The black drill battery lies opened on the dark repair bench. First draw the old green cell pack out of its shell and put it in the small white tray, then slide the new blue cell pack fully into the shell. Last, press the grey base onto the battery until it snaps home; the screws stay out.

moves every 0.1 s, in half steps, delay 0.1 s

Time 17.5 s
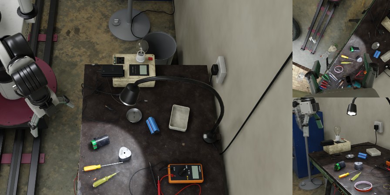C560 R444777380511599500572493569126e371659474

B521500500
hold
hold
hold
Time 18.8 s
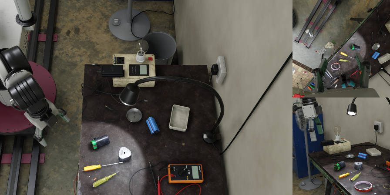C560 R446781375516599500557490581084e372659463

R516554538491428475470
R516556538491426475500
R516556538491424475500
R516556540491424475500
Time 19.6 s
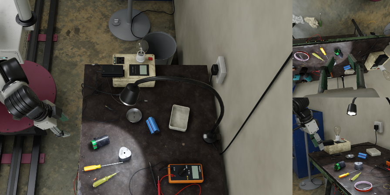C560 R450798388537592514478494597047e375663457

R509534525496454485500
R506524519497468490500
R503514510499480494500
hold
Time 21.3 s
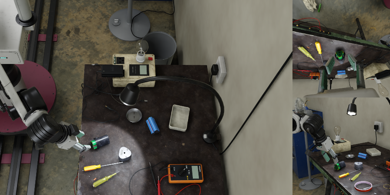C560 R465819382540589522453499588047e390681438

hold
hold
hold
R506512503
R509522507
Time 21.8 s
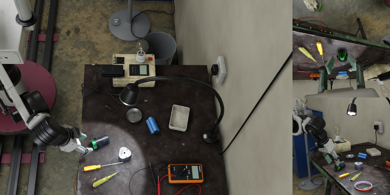C560 R467821381541589522453500588047e391683437

R515534510
R517538512
R515534510498502500500
R513530508
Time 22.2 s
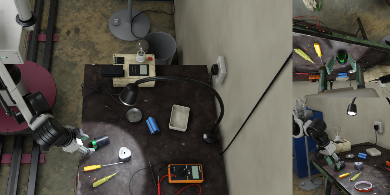C560 R468825382541589522453500588047e394685435

R509524505
R508520503500500500500
R506514503
hold
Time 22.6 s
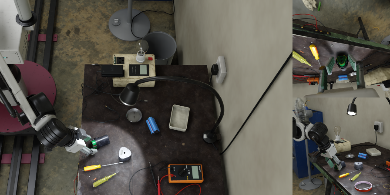C560 R470830383541589521454501589047e396688434

hold
R500500500500500500474
R500500500
hold
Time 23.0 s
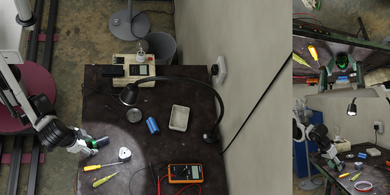C560 R471831383541589521454500589044e396688434

hold
hold
hold
hold
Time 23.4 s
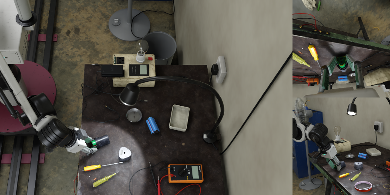C560 R471831383541589521454500589033e396688434

hold
R500496498494496503500
R502492496487490507500
R503484492476484513500
R505478491468478518500
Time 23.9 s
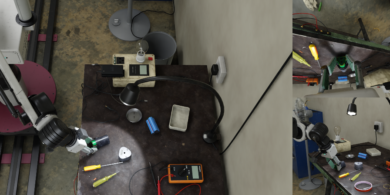C560 R471830383539590519452502588032e397688435

R507474491461474524500
R509472491457470525500
R511470493455470525500
R511470495455468525500
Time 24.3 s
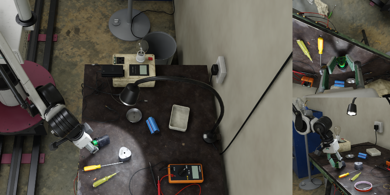C560 R472827381527596506440512579032e398683441

R510472497453468525500
R512474499453468527500
R514476504453468527500
R515478506455468527500
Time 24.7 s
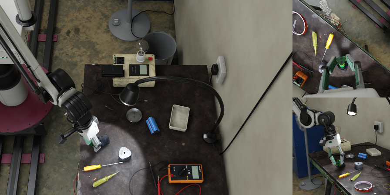C560 R474823381514598485425521563032e401679449

R515480508455468527500
R517484510455470527500
R517486512453470527500
R517490514453468527500
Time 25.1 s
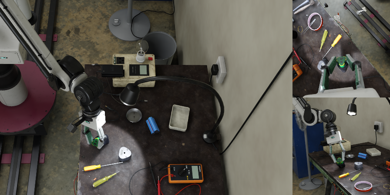C560 R476820382505592462413522543032e405678456

R516492516453468527500
R514494518455468527500
R514496520455468527500
R514498522455470527500
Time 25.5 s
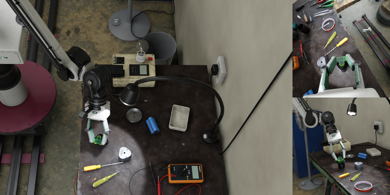C560 R478818384501582442405519525032e411680461

R514502522457470525500
R512504521459474523500
R508504517468478518500
R507504513476484513500
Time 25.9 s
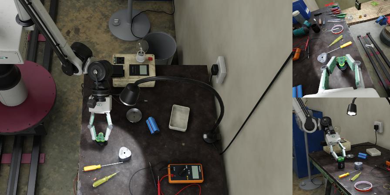C560 R480818387502563422400507502032e418685465

hold
R502502504
hold
hold
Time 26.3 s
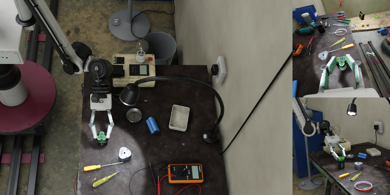C560 R481819389505555417400501495032e422688466

hold
R500498500
R500496500
R500494500
R498492500
R498492500
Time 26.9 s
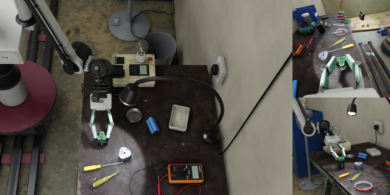C560 R481819389505555417400501495032e422688466

R500492500
R500492500
R500492500
R500492500498500500500
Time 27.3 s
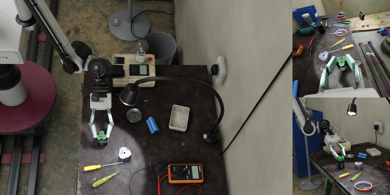C560 R481817389505555417400501495032e421687466

R500492500
R500492500
R500492502
R500492500
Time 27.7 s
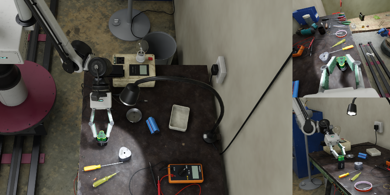C560 R481816389505554416400501495032e421687467

R500492500
R500492500
R500492500
hold
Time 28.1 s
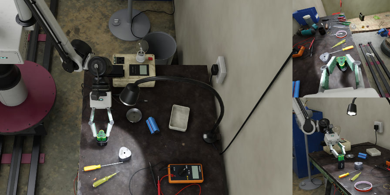C560 R481815389505554416400501495032e420686467

R500494500
R500492500
R500492500
R500492500
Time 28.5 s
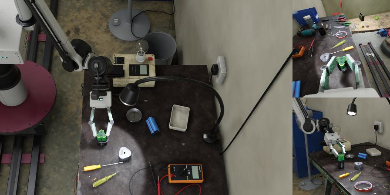C560 R481814389505554416400501495032e419685467

R500492502
R500492502
R500492502
R500492500
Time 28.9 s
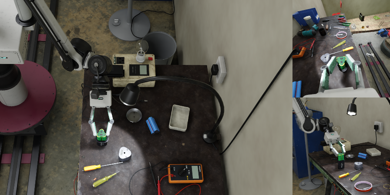C560 R481813389505554416400501495032e419684468

hold
R500492500
hold
R500492500
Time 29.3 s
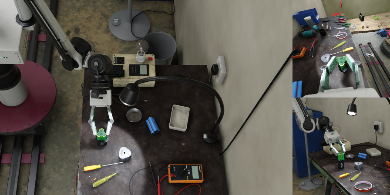C560 R481812389505554416400501495032e418683468

R500492500
R500492500
R500492500
R500492500
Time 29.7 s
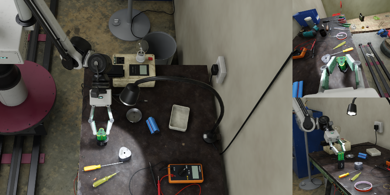C560 R481811389505554416400501495032e417683468

R500492500
R500492500
R500492500
R500492500
